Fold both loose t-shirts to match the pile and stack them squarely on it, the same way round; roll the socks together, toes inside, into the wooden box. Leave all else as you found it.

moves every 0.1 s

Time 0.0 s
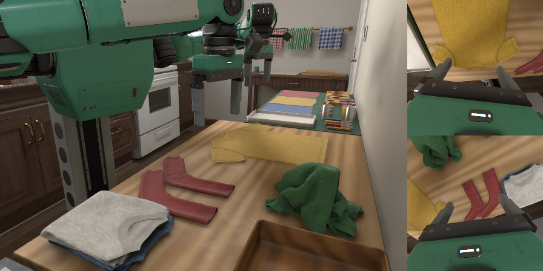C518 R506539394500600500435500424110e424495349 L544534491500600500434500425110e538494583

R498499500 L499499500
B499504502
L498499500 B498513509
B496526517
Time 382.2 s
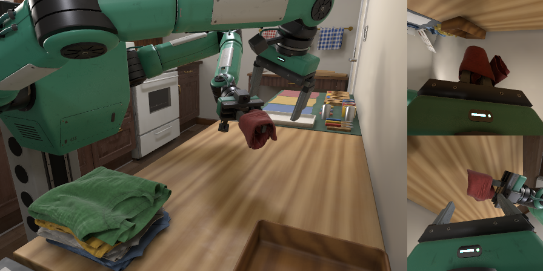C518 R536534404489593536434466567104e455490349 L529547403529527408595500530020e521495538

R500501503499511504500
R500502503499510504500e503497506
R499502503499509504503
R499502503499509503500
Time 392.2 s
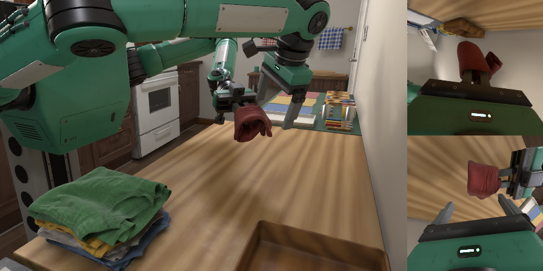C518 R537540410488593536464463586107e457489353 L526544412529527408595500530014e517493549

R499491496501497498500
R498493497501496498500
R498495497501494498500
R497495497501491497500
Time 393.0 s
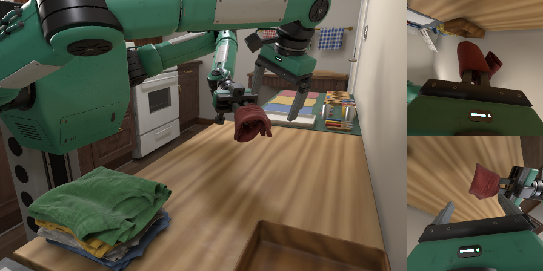C518 R536534408489593535441465573107e456489351 L526544412529527408595500530014e517493549

R495497498502489496500e498500498
R495496497501489496500
R494497498501489496500
R494498498502489495500
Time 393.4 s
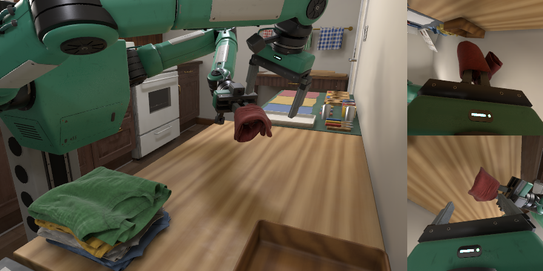C518 R534533407488593535427468561107e455489349 L526544412529527408595500530014e517493549

R495498498502489495500
R495498498501489496500
R495498499501489496500
R495498499501489496500
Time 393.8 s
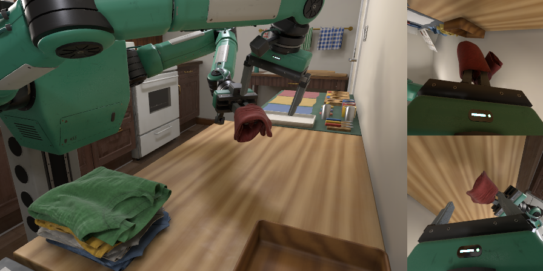C518 R533533407489593536416472546107e454490347 L526544412529527408595500530014e517493549

R495499498501489496500
R496499498502489495500
R496499499502489495500
R496500499501489496500
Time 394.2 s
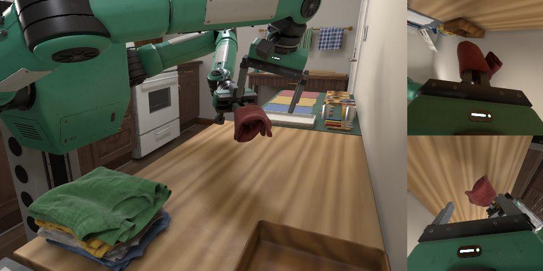C518 R532533406489593536407477530107e453491345 L526544412529527408595500530014e517493549

R496501499501489496500
R496501499501489496500
R496500499502489496500
R497500499502489495500
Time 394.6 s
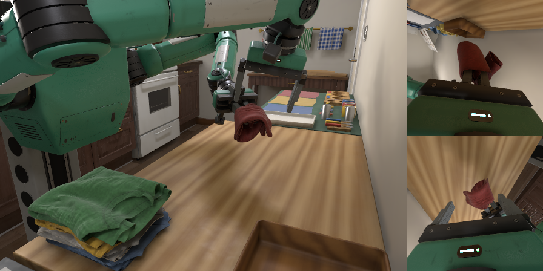C518 R531534406488593535403482516107e453493344 L526544412529527408595500530014e517493549

R497501499501489495500
R497502499501489496500
R497502499501489496500
R497502499501490496500
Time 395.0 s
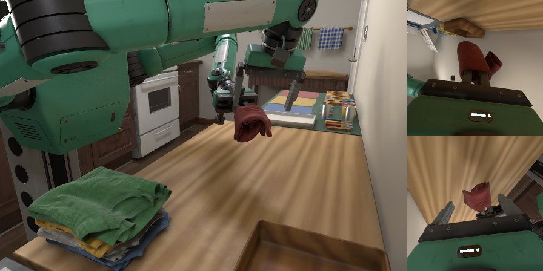C518 R530535405489593535401489496107e453495343 L526544412529527408595500530014e517493549

R497500500501494498500
R498499500
hold
hold
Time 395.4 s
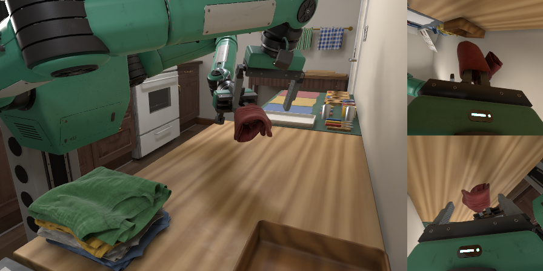C518 R529535406488593536401491491107e453496343 L526544412529527408595500530014e517493549

R498502501500500499500
R498505502500499499500
R497507502
R497509503
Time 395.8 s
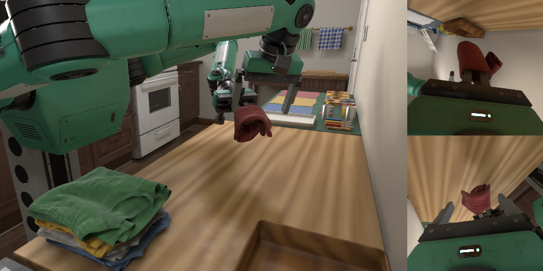C518 R529538407489593535401492490107e453497342 L526544412529527408595500530014e517493549

R498510504e502503502
R498510504500499500500
R497510504
R497512504500499499500
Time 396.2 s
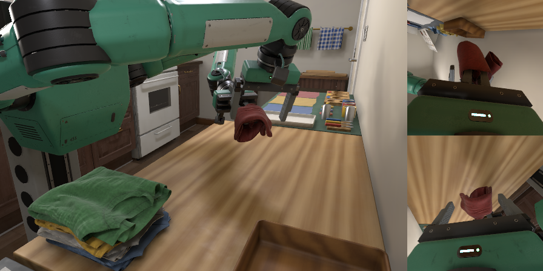C518 R529543408488593535401492489107e454498342 L526544412529527408595500530014e517493549

R497512504501499499500
R497511504
R497510504500499499500
R497511504
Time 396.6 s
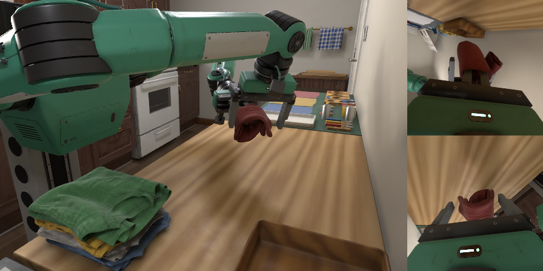C518 R528548410489593536401493487107e454501341 L526544412529527408595500530014e517493549

R498510504500499500500
R498509504
R498507503
R498505502500499499500
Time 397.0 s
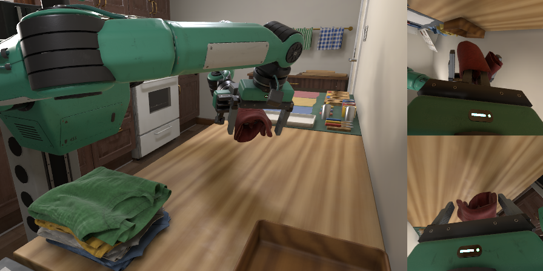C518 R528552412488593536401493486107e455503342 L526544412529527408595500530014e517493549

R498502501
hold
hold
R498499500500500500491
hold
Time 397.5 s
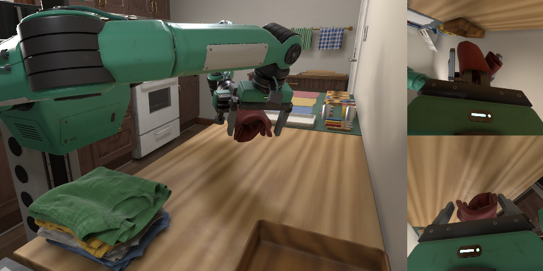C518 R527553412489593535401494485107e455503342 L526544412529527408595500530014e517493549

hold
hold
R499499499500500500490
R498499499
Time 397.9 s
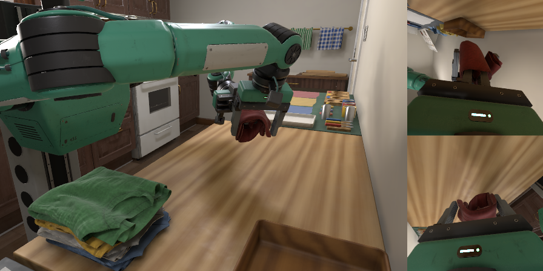C518 R527553412489593535401493485088e455503342 L526544412529527408595500530014e517493549

hold
hold
R499499499500500500490
hold
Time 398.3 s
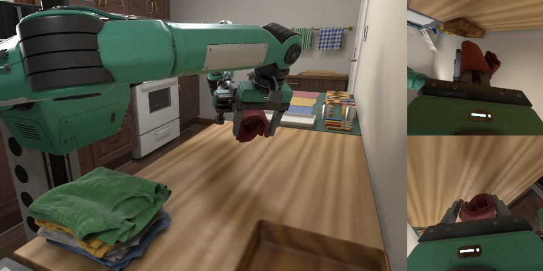C518 R527553412488593535401493485078e455503342 L526544412529527408595500530014e517493549

R498500500
hold
hold
R498499499500500500490
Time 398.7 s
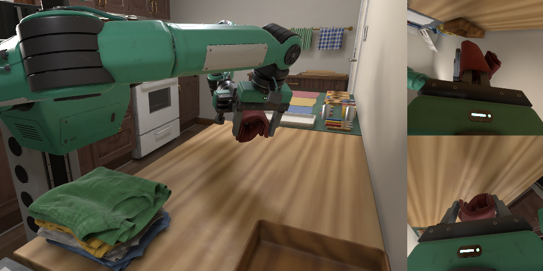C518 R527553412488593535401493485069e455504341 L526544412529527408595500530014e517493549

hold
hold
hold
R498498500500500500490
hold
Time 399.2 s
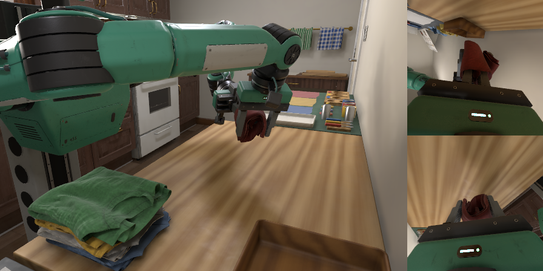C518 R527553412488593535401493485059e455503341 L526544412529527408595500530014e517493549

hold
hold
R498500499500500499490
hold
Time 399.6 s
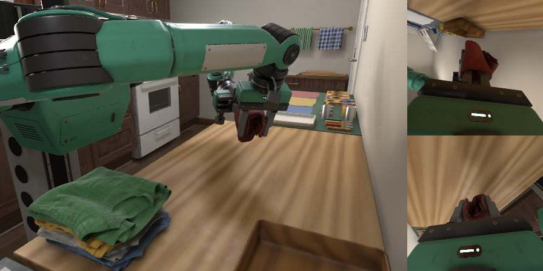C518 R527553412489593535401494485049e454503341 L526544412529527408595500530014e517493549

R498499499
hold
R499499500501500500491
R498499500
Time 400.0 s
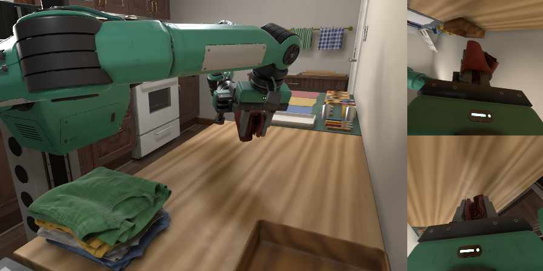C518 R526553412489593536401494485040e454504341 L526544412529527408595500530014e517493549

L499499499500500500503
hold
hold
L498499500500500500497
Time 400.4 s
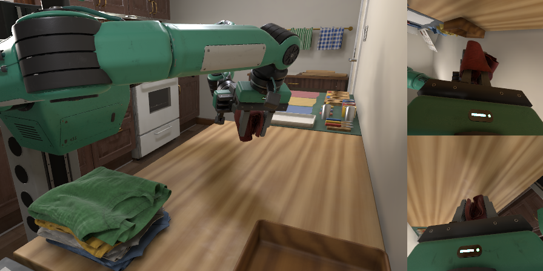C518 R526553412489593536401494485040e454504341 L527544412529527408595501530016e517493549

hold
hold
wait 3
R499499499500500500497 L499499499500500500503
hold
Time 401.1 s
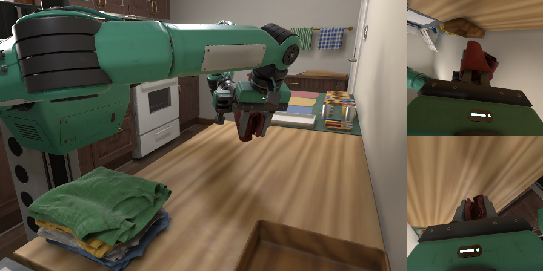C518 R526553412489593536401494485037e454504341 L526544412529527408595501531016e517493549

R498499500500500500497
hold
R499499500500500500497
L499499499500500499497
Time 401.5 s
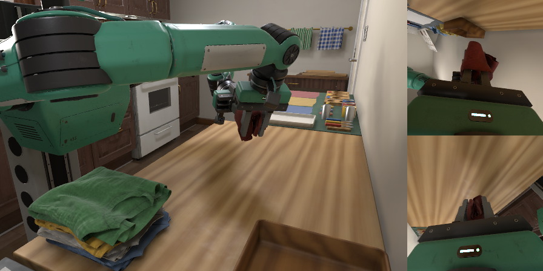C518 R526553412488593536401493485031e454504341 L526544412529527408595501531016e517493549

R499499500500500500497 L499499499500500499492
hold
R498499500500500500497 L498499500500500500510
hold
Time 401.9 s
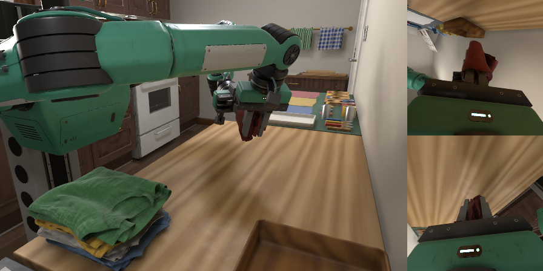C518 R526553412488593536401493485026e454504341 L526544412529527408595500531015e517493549

R499499500500501499497
hold
R499499500500500500497
hold
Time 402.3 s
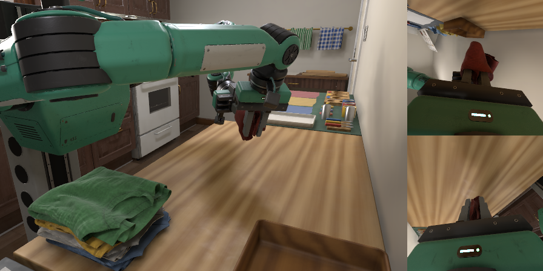C518 R526553412489593535401493486020e454504341 L526544412529527408595500531015e517493549

R499499500500500500497
hold
R498498500500500500497
hold
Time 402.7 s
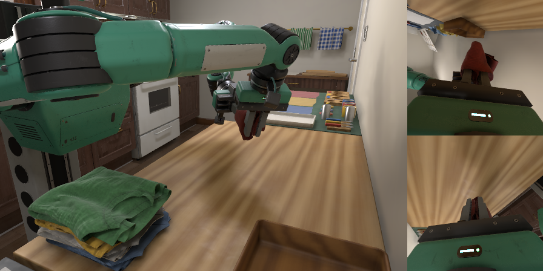C518 R526553412488593535401493486015e454504341 L526544412529527408595500531015e517493549

R499499500500500500497
hold
R499499500500500500497
hold
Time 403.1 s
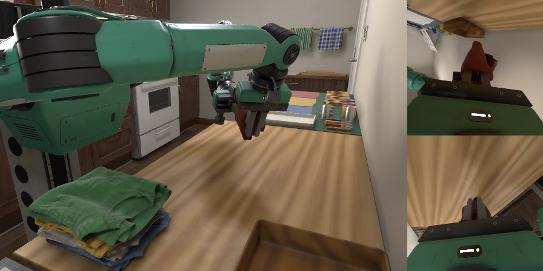C518 R526553412488593535401493485010e454504341 L526544412529527408595500531015e517493549

R498499500500500500497
hold
hold
R499499500
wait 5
R499503500 L499504499
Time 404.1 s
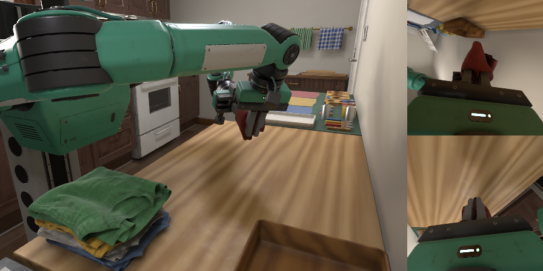C518 R526553412488593535401493485008e454504341 L526544412529527408595500531015e517493549

R499508500 L499508499
R499512500 L499511499
R499513500 L499513499
R498514500 L498515499
